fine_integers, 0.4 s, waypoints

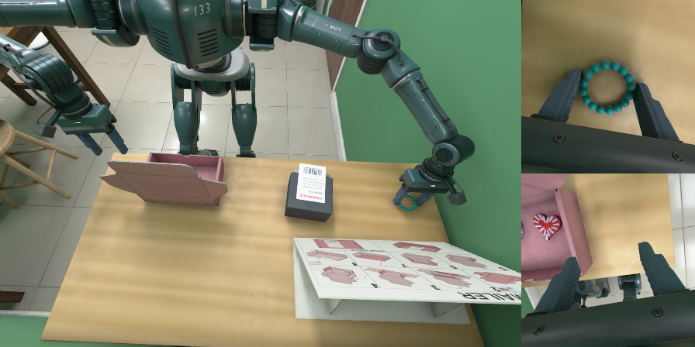R 413 -184 139, 21 13 -97, 0 -99 -13, 65. L 479 663 14, 21 0 -98, 0 -100 0, 58. Base. Camera 758 225 670, -48 -1 -88, -3 100 1
41262,-18372,13868,-29955,135,-3227,6459,47892,66260,1382,-31241,-16,-3300,5839,0,0,0

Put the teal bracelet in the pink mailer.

41273,-18358,13863,-29958,136,-3223,6459,47892,66241,3133,-31237,-27,-3308,5239,-8,1,1
